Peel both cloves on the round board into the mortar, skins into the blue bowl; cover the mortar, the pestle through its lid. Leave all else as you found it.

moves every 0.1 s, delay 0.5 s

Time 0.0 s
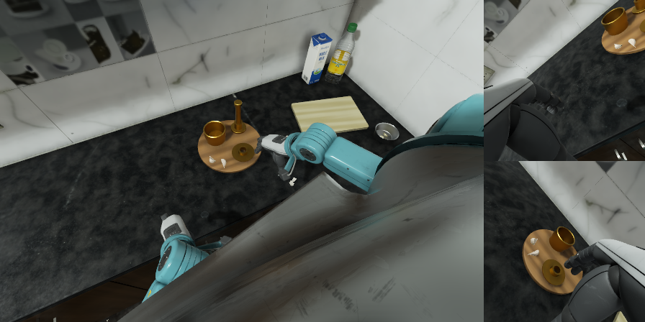C557 R520649347500600500440500580096t515488623i521606624m504606625e591593282 L462651290500600500560500420096t515512623i521394624m504394625e446609204 E463557

hold
R496504507500501500500t500502500i500499500 L493500507500502500500
R490509519500502500500t500516504i500490503m500494501 L483500517500506500500
R483514531500504500500t500502501i500498501m500497500 L472501527500510500500
R479518539500505500500t500503500i500495500m500495500 L466501534500512500500
R477520542500505500500t500500499i500495499m500492499 L464501537500513500500
R476521544500506500500t500503500i500493499m500490500 L463501537500513500500e468488527
R477521544501506500500t500508500i500495498m500489500 L463501537500513500500e468486527
R477520544501505500500t500508500i500493499m500495500 L462500537501513499500e472484528
R479519539501505500500i500495500m500495500 L463500537501513499500e475481528
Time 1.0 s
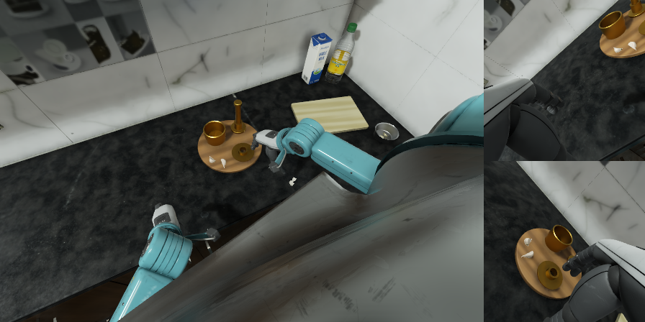C557 R515655358500600500444500583092t515494625i521600626m504602626e581598289 L452651300500600500549500413096t515512623i521394624m504394625e438607210 E463557

R482515534501505500500t500505498i500494500m500495500 L463501537500513500500
R488511522t500502499m500495500 L464501536500513500500
R495504510500501500500t500504500 L464501536501513500500
Rt500510500i500493500m500496499 L467501534501512500500
Rt501520499i500487499m500493499 L471500530500510500500
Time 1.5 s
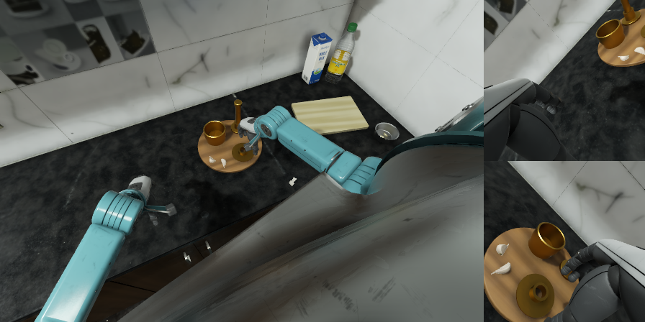C557 R503665380500600500453500588070t515504625i521588625m504589625e558600304 L433652319500600500527500404096t515512623i521394624m504394625e423599225 E463557

Rt500499500i500501500m500501500 L480500520500507500500
Rt500493500 L490500509
Rm500504501
hold
R500500500
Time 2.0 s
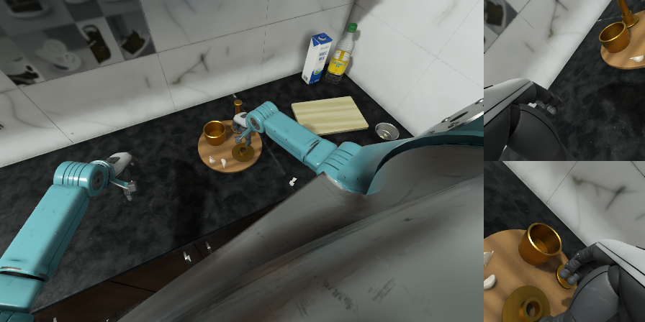C557 R499668386500600500455500589049t515516624i521578625m504582625e551598309 L415652338500600499506499400096t515512623i521394624m504394625e418585244 E463557

hold
hold
hold
R500501501
hold
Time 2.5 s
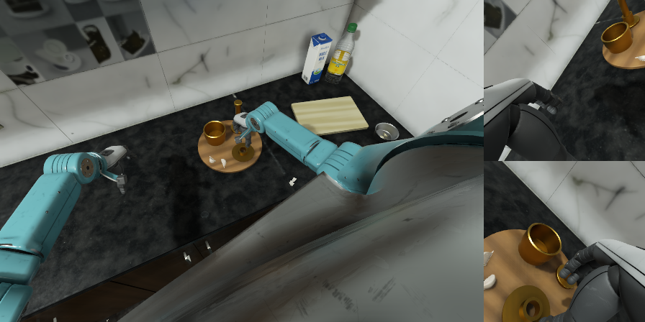C557 R499668386500600500455500589060t515509624i521584625m504585626e551598309 L413652340500600500503500400096t515512623i521394624m504394625e418582248 E463557

hold
hold
hold
R498500499 L499500498 B500500499
R496500499 L497500497500499500500 B501499497
R493500498500499500500 L495500495 B501499495
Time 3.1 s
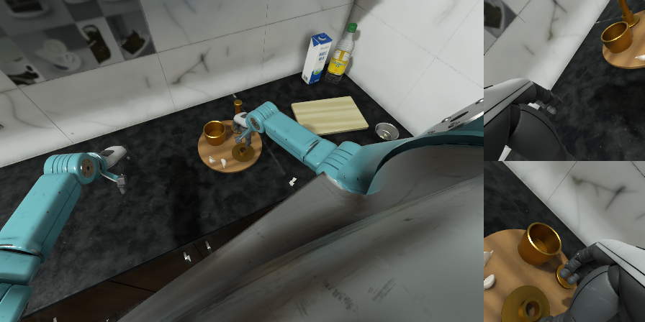C557 R499669387500600500455500589060t515509624i521584625m504585626e551598309 L413652340500600500503500400096t515512623i521394624m504394625e418583248 E463557

R491500498500498500500 L494500493500498500500 B501499492
R489500497500498500500 L493501491500498500500 B502498490
R487500496500497500500 L491501489500498500500 B502497489
R484500496500497500500 L489500488500497500500 B502497487
R482500496500497500500 L488500485500497500500 B503497485
R480500494500497500500 L487500483500497500500 B503497484
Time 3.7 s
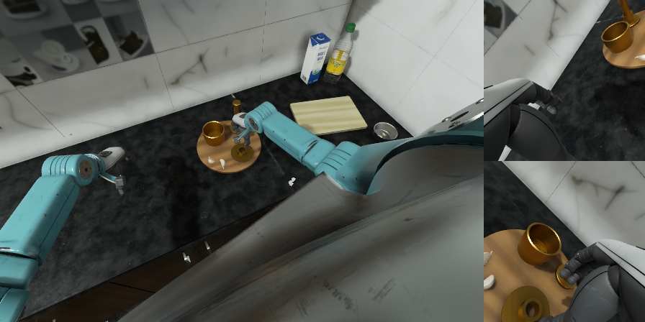C557 R497669386500600500454500589060t515509624i521584625m504585626e549598309 L411652338500600500504500400096t515512623i521394624m504394625e416584245 E463557

R479500493500496500500 L485500482500496500500 B503497483
R478500492500496500500 L485500481500496500500 B504497481
R476499491500496500500 L485500480500496500500 B504496479
R475500491500495500500 L484501479500495500500 B504495478
R474500490500495500500 L484500477500495500500 B504495478
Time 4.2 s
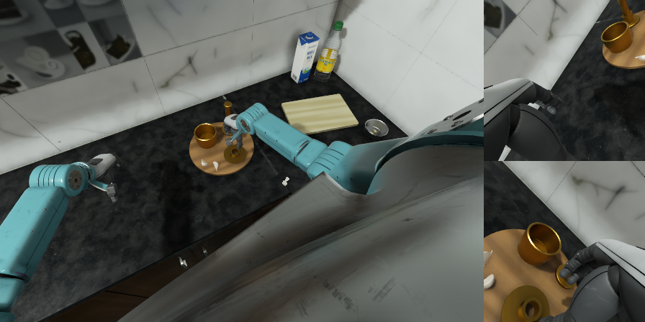C557 R490669384500600500450500587060t515509624i521584625m504585626e545598309 L407652333500600500508500400096t515512623i521394624m504394625e413586239 E463557

R475500490500495500500 L484500475500495500500 B504496478
R474500488500495500500 L484500474500495500500e488501475 B504496477
R473500488500495500500 L484500474500495499500 B505495476
R473500487500495500500 L485500475500495500500 B505495476
R474500488500495500500 L486501475500495500500 B504495476
